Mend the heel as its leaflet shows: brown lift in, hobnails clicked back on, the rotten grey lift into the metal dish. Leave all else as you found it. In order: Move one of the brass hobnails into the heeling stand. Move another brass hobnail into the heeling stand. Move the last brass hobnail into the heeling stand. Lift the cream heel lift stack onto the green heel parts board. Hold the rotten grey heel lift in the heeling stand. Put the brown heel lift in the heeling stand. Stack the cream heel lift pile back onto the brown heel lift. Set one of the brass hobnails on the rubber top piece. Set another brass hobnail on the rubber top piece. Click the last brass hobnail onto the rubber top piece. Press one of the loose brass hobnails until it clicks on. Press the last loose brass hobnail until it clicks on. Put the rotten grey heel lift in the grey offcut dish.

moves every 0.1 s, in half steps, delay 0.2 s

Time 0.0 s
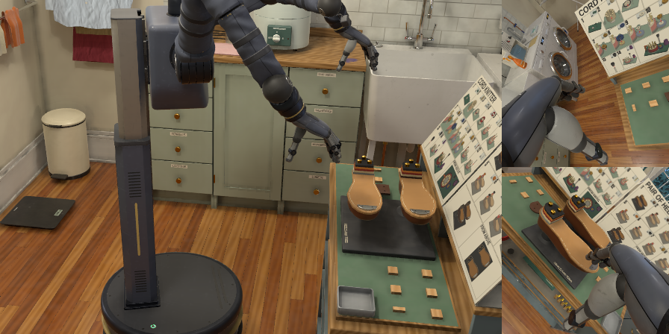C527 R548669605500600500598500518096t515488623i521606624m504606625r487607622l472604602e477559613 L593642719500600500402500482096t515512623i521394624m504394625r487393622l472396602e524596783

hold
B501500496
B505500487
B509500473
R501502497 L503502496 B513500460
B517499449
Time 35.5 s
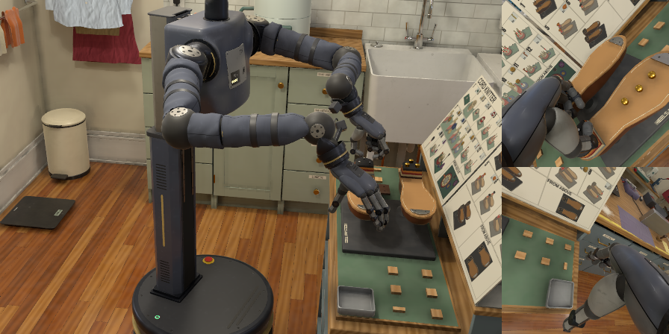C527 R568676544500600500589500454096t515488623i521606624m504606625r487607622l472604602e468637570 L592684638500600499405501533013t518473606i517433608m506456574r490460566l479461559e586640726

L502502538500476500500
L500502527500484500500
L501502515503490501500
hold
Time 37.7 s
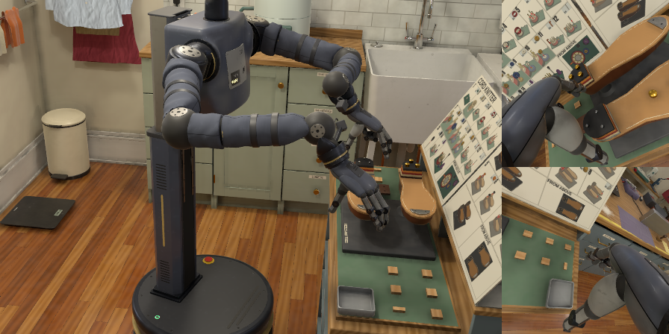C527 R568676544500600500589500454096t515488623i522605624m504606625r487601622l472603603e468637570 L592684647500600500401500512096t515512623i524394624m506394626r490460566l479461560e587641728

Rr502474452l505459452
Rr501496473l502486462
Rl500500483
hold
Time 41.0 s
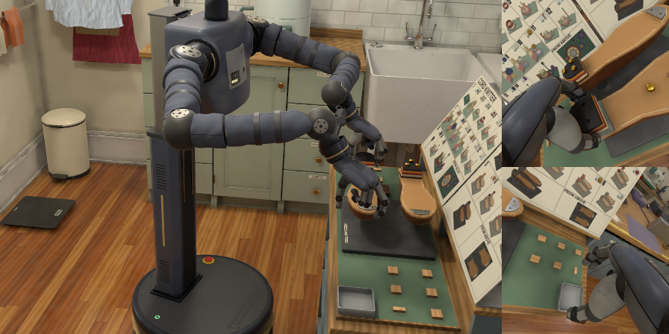C527 R572677558500600500593500463074t515503625i524591626m507592625r490540566l479539559e470638570 L592688647500600500401500512052t515486624i524419626m506419625r490460557l479460552e586643729

R527504599500480500500 L534486561
R526502597500482500500 L545498582e519494587
R524504593501482502500 L547504590t501481497r500498499e515492598
R520502577500484500500 L547506590
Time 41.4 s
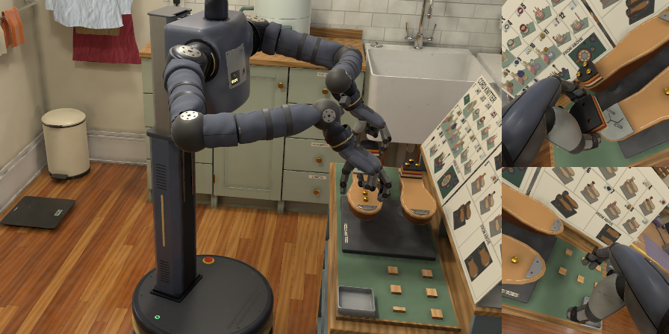C527 R578678580500600500597500477074t515503625i524591626m507592625r490540566l479539559e476639571 L597683656500600500401500512052t515486624i523419626m506419625r490459557l478459551e590641742

R513502554502488499500 L547510590
R506502533 L546516584
R503502514500498500500 L543522579
L535522567e489498569
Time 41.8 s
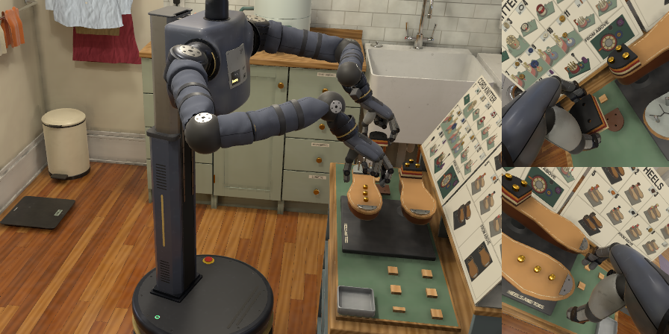C527 R581678595500600500599500487074t515503625i524591626m507592625r490540566l479539559e482641572 L608685677500600500401500512052t515486624i523419626m506419625r490457556l478459551e590641763

L526516550
L515510528
hold
L501500502
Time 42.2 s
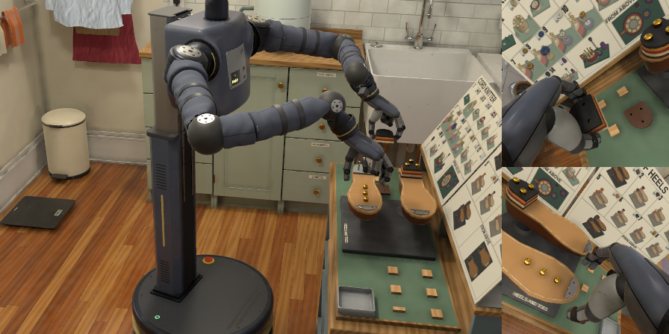C527 R582679596500600500599500487074t515503625i524591626m507592625r490540566l479539559e482641573 L615690690500600500401500512052t515486624i523419626m506419625r490457556l478459551e588641775

hold
hold
L500518500
R499500503 L500538500
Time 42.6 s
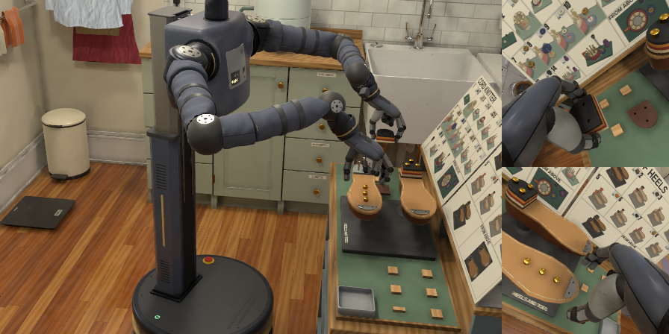C527 R582679596500600500599500487074t515503625i524591626m507592625r490540566l479539559e482641572 L616690690500600500401500513052t515486624i523419626m506419625r490457556l478459551e588641775

R503502519 L498558501
R508504541 L499572503
R514506565 L500584504e492532497
R519508583 L500586504e491530496
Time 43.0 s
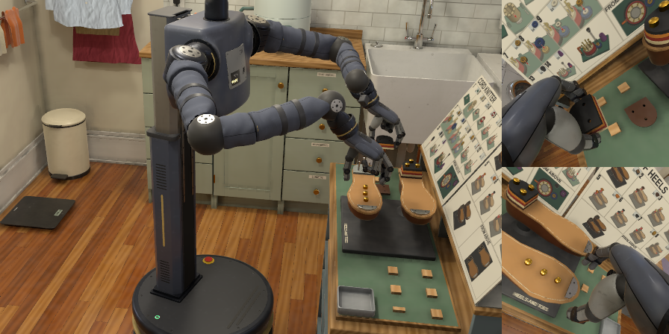C527 R582679599500600500599500487074t515503625i524591626m507592625r490540566l479539559e484642573 L616700690500600500401500512052t515486624i523419626m506419625r490457556l478459551e586647775

R520510594 L499578503
R519510596 L499566503
R519510596e560510529 L501548502
R519510596 L500532500
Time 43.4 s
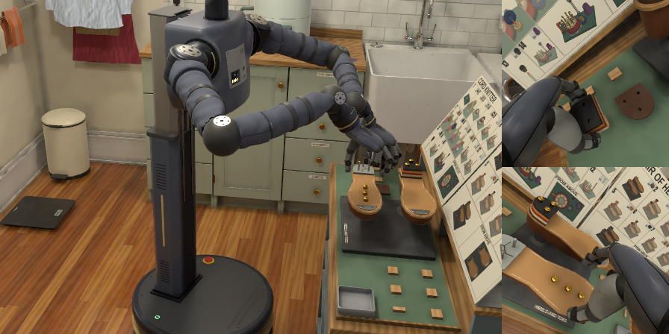C527 R586681617500600500599500487074t515503625i524591626m507592625r490540566l479539559e496645578 L616718691500600500401500512052t515486624i523419626m506419625r490457556l478459551e584654774

R519508592 L498524501
R516510582 L498520501
R513508563 L500512500
R509504543
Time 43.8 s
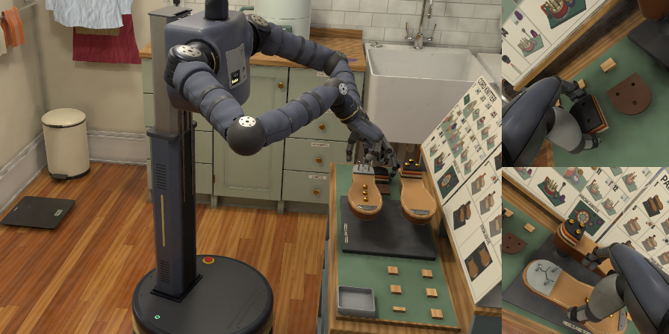C527 R590683638500600500599500487074t515503625i524591626m507592625r490540566l479539559e509647587 L616725691500600500401500512052t515486624i523419626m506419625r490457556l478459551e584657773

R504502521
hold
hold
hold
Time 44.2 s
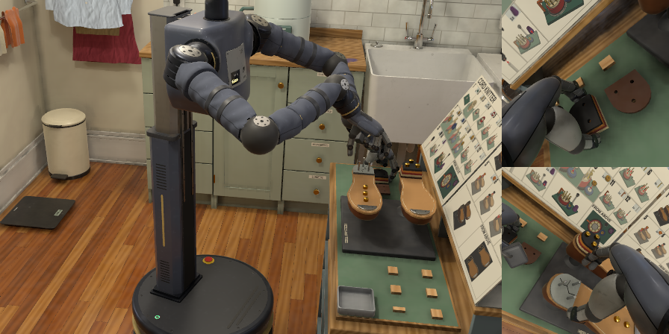C527 R592684646500600500599500487074t515503625i524591626m507592625r490540566l479539559e513648590 L616726691500600500401500512052t515486624i523419625m506419625r490457556l478459551e583657773

Lt501490499i500505499m500504499
Lt500501500i500501500m500501500
Lt500502500i500499500m500499500
Lt500502500i500497500m500497500
Lt500503500i500496500m500496500
Lt500508500i500492500m500492500r500501502l500501502
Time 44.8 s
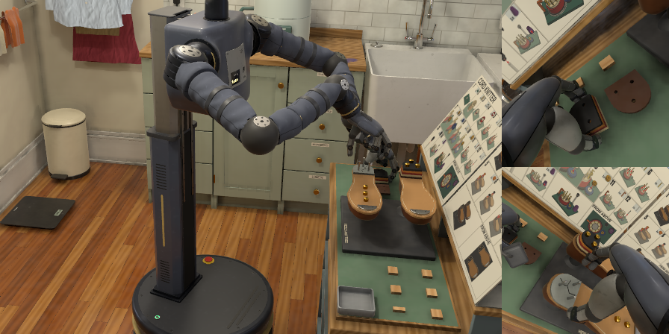C527 R592684646500600500599500487074t515503625i524591626m507592625r490540566l479539559e513648590 L616726691500600500401500512056t515489624i524417625m506418625r490457556l478459551e583657773

Lt500508500r500503503l500501504
Lr500501505l500501503
Lr500501503l501501505
Lr500500502
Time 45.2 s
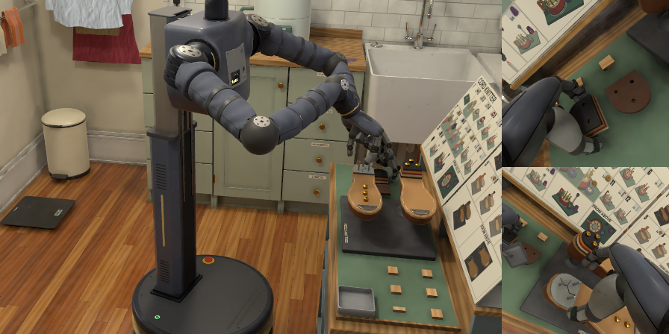C527 R592684646500600500599500487074t515503625i524591626m507592625r490540566l479539559e513648590 L616726691500600500401500512071t515496625i524410625m506410625r490459558l478460554e583657773

R498508501 L498492501r500500502l501501504
R498524501 L498480501r500500502l500500502
R500538500 L500470500r500500502
R499544498e493514499 L500464500r500500502l500500501e508478503
